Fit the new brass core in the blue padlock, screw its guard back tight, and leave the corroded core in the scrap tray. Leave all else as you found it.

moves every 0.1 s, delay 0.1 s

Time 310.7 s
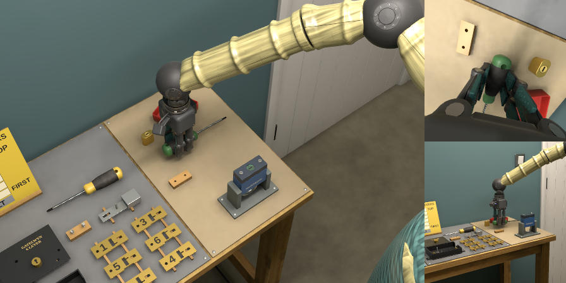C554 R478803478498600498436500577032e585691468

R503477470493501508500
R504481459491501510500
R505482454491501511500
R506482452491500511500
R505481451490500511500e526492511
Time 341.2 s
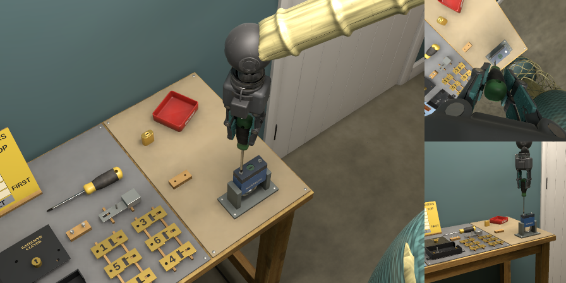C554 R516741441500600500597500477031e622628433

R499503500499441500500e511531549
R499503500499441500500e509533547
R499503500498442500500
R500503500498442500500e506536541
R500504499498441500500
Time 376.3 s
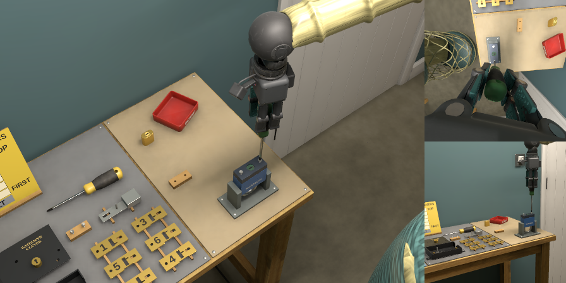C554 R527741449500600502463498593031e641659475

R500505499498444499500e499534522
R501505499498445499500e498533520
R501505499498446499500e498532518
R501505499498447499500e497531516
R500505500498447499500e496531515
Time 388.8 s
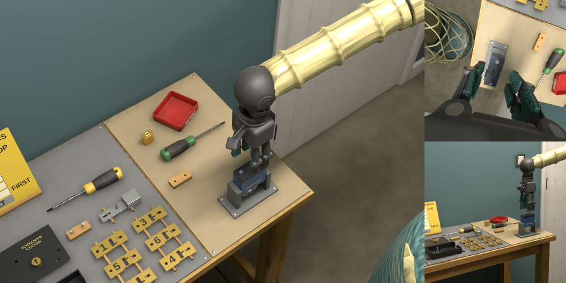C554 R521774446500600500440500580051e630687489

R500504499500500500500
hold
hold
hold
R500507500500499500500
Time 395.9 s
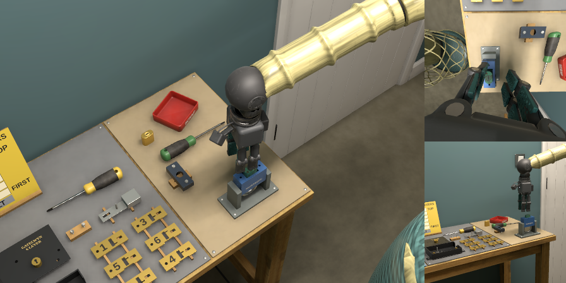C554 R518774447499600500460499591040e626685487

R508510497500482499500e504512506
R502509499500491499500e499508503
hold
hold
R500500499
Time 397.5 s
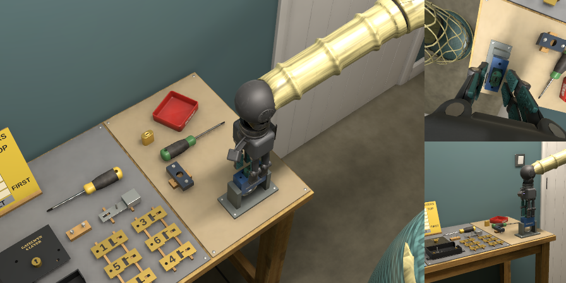C554 R522782445500600500440500580039e628690490

R500500500500500500500
R500500500
hold
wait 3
R500489500e503498500
R499479501e505493499
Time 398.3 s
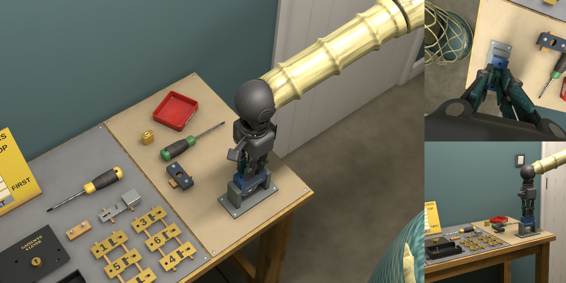C554 R522782446500600500440500580018e629690490

R497476503e503491497
R494480508e500494497
R485490519e495501499
R477500530e489509501
R472508538e485513501
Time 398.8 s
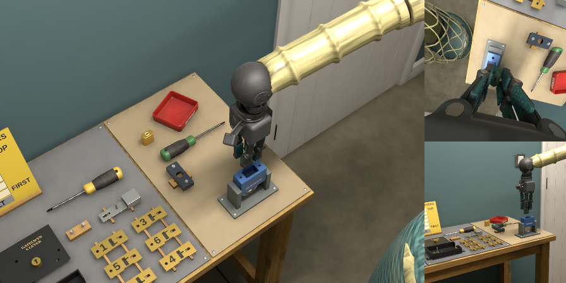C554 R517773452500600500440500580018e627690490

R470511541e483516501
R470512542e480517500
R469512542e479517499
R469512542e477518498
R469511543e475519497
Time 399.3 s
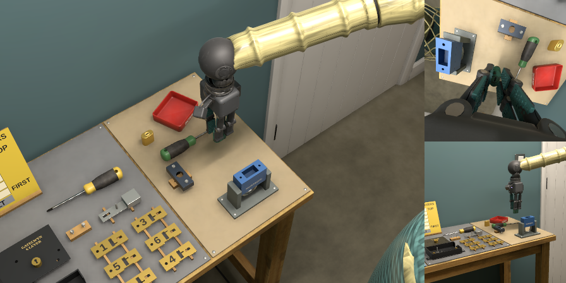C554 R502778472500600499440501580018e618697490

R469511542501501500500e473520495
R469512542e471521493
R469513542e469521491
R469512542e468522489
R472514538e468524488
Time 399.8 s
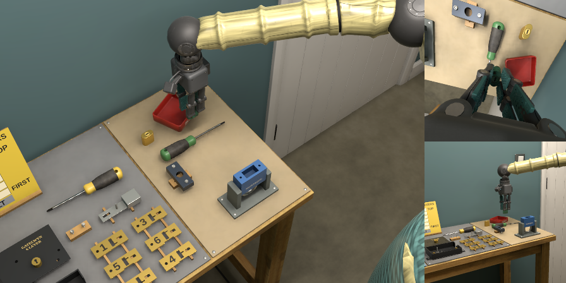C554 R485785496501600499441502581018e603709486

R476518532
R485518520
R493515509
R498509503
R499504500
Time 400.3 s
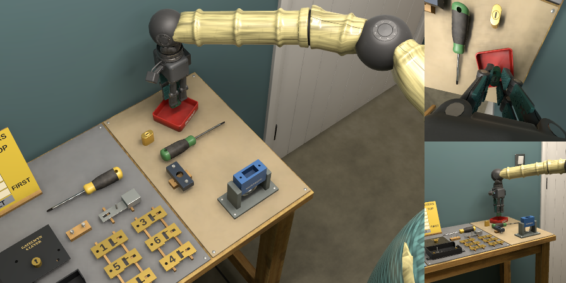C554 R474794510501600499441501581018e589720481

hold
hold
hold
hold
hold
R501507499
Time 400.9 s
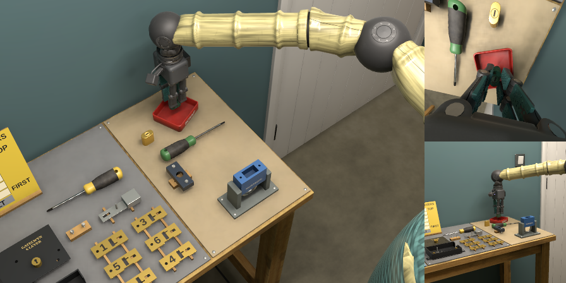C554 R474795510500600500441500581018e589720481

R501514499
R501517499
R500515500500500500516e502510501
R500509499
hold
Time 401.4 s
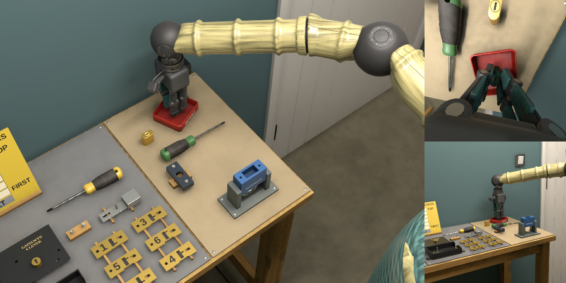C554 R474803510500600500441501581030e589725481

hold
hold
hold
R500488500
R500475500
R499470499
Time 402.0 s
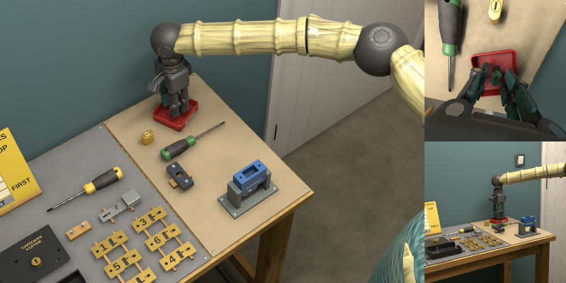C554 R474799510500600500441500581034e589721481

R497473495e500489498
R490482487
R482492477500499500506
R474501467
R471507462500499500500e476506483
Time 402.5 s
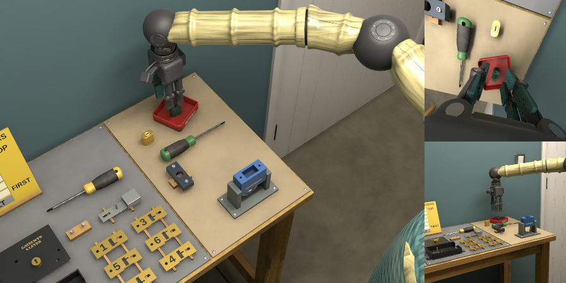C554 R470789504500600500440500580034e586717479

R473513464500499500500e477509483
R478517471e480510485
R486517482500499501500e487511492
R494516492e495510498
R499510498
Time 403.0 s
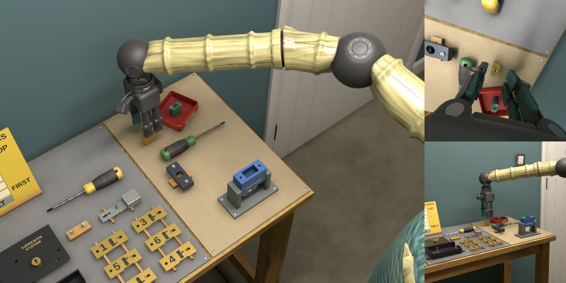C554 R457796487500600500439500579040e575722470

R500503500
hold
hold
hold
hold
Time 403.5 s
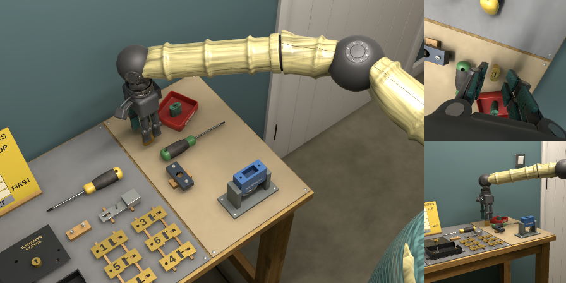C554 R457799487500600500439500579040e575723470

R500506500500498500500
R501511500
R500512500500499500500
R500509500
R500505499
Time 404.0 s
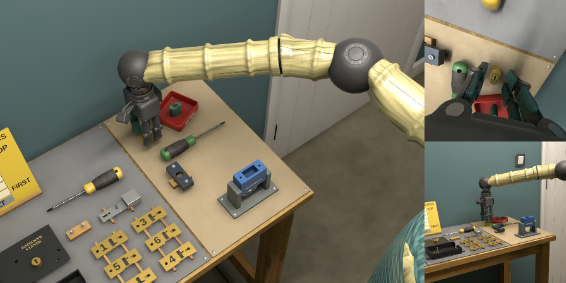C554 R457803487500600500437500578040e574725470

hold
hold
R500499500500500500467
hold
hold
hold
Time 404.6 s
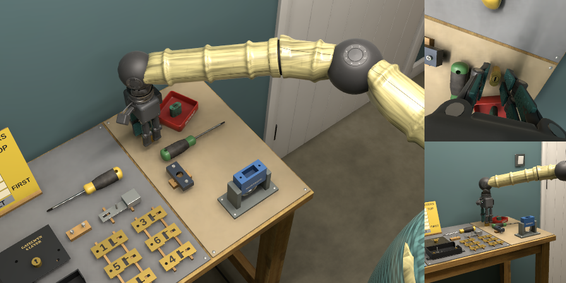C554 R457804487500600500437500578018e574726470

hold
hold
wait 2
R502491499
R505483497
R517479490e518481513
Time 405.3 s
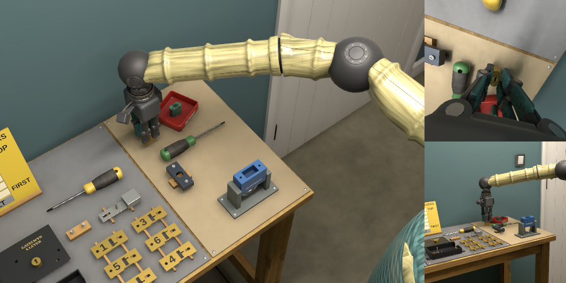C554 R457801486500600500437500578018e575725471

R529480481e530478521
R538479476e537474523
R542480473e539473521
R543481472499501499500e539474518
R543481472e537475515
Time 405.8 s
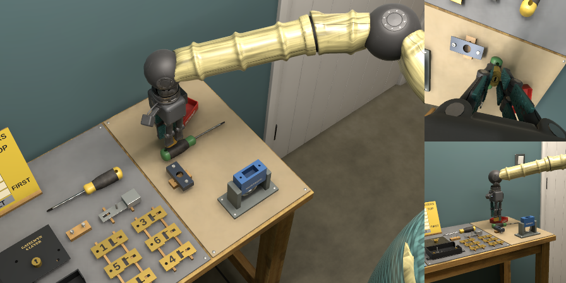C554 R478790473499600501438499578018e596708482

R544480472e536475512
R544480472e536476510
R544480471499501499500e535477508
R544481471e534479507
R544481472e533480505
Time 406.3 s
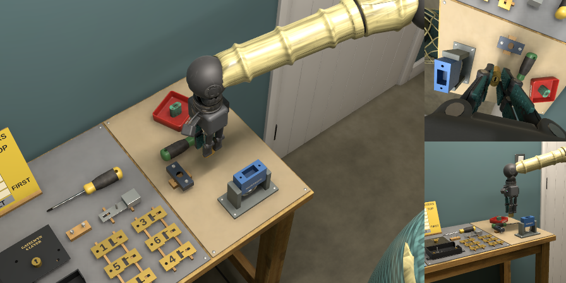C554 R499780460499600501438499579018e612697487

R542481472e532482504
R538484475499501499500e528484502
R532488479e523487501
R521498486
R511506493
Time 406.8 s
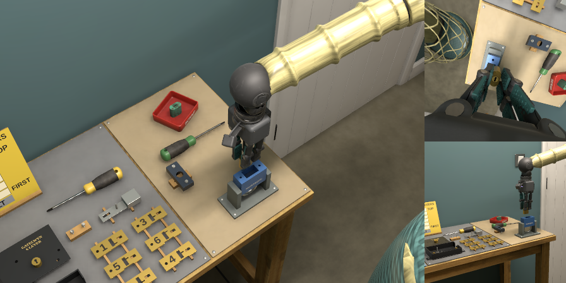C554 R520772447499600500439499579018e628687489

R504509497
R501507499
R500504499
R500502499
hold
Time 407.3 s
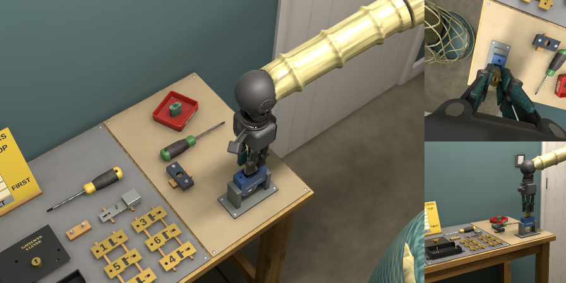C554 R522776446500600500439500579018e629688490

R499501500
hold
hold
hold
R500502500
R499505500
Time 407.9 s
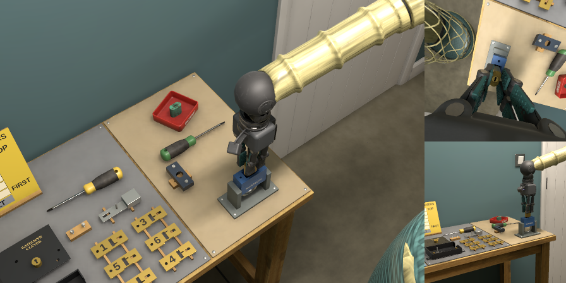C554 R522777446500600500439500579018e629688490

R499508499e497506502
R500509499e498507503
R500510500e498506502
R500509500
R500505500
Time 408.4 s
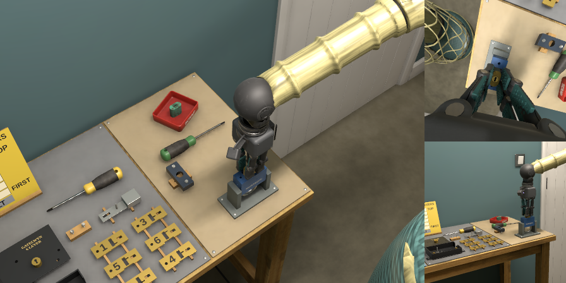C554 R521782446500600500439500579018e628691491

hold
hold
R500501500500500500516
hold
hold
hold
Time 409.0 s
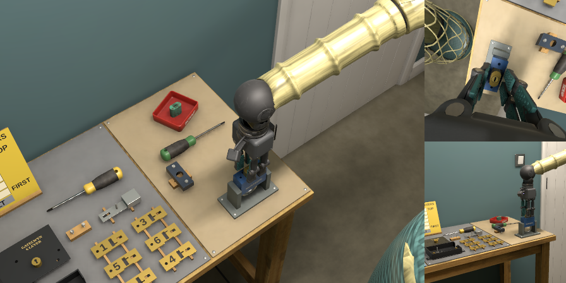C554 R521782446500600500439500579034e628691491

R500493500
R500482500
R497477500500506500500e502488496
R492482501500516500500e496489494
R480494505501527500517e484491491
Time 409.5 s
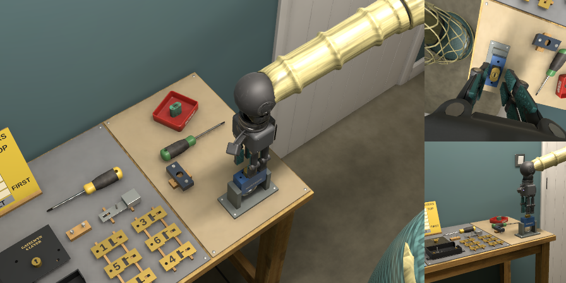C554 R521775446500600500445500583034e628687489

R466508509500536500500e470496489
R457517511500540500500e461500487
R453521512501541500500e457505486
R453523511501541501500e456507484
R453524512501541501500e456509483
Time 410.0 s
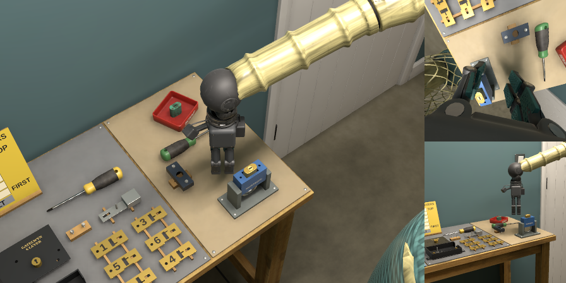C554 R502780450501600500504500600051e612687483

R456526511501541501500e458512483
R461529510501541501500e462513483
R472527507501534501500e472512487
R486521504501523501500
R496514502501514501500
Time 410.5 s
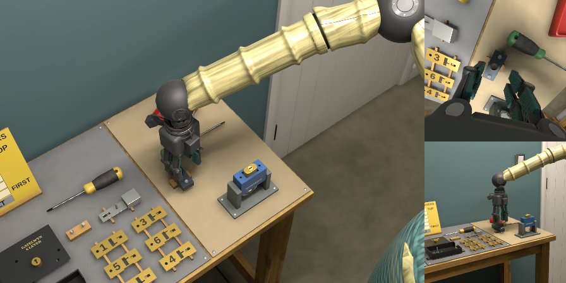C554 R480795456501600500571500570051e591693474

R499506500
R500502499500501501500
hold
R500500500500500500500
hold
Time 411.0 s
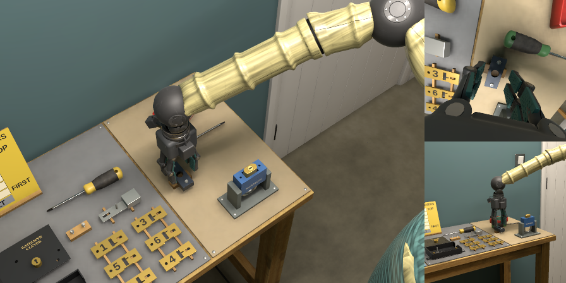C554 R479799456500600500580500561051e589694473

hold
R500508500
R500516500
R500517499e497511502
R500512499
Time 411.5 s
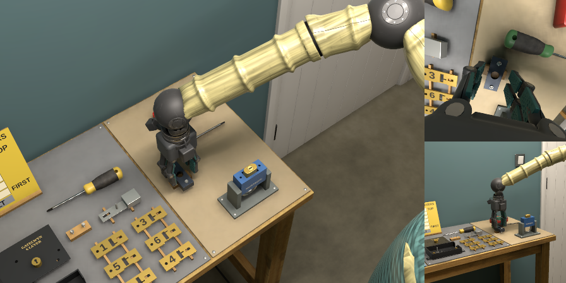C554 R479802456500600500580500561051e588696473

R501506500
R500502500
hold
R500500500500500500466
hold
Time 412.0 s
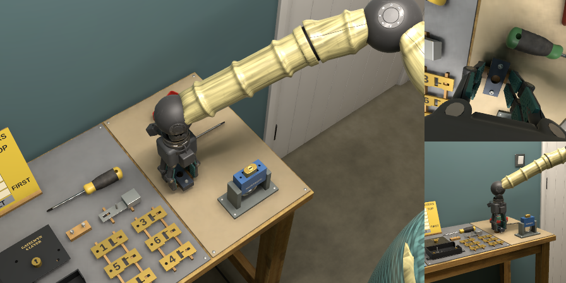C554 R479806456500600500580500561051e587698474

hold
hold
hold
hold
R500489500500497500500
R500476500500493500500
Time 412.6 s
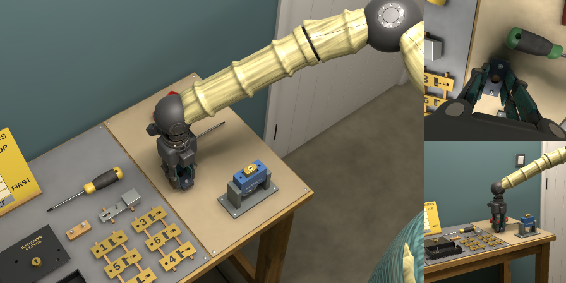C554 R479806456500600500579500561032e587697473

R503464499500483500500e512487503
R507458497500473500500e517488507
R516462496500469500500e522487509
R525469494499469499500e527487511
R535475491499469499500e533489514
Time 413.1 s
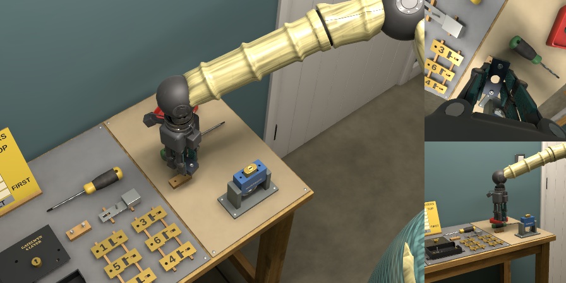C554 R483788455500600500552500586032e595691476

R542479490500468499500e537489515
R544481489499467500500e540491515
R544481489499468499500e540493514
R544482489500468499500e539495513
R542484489499468499500e538497512
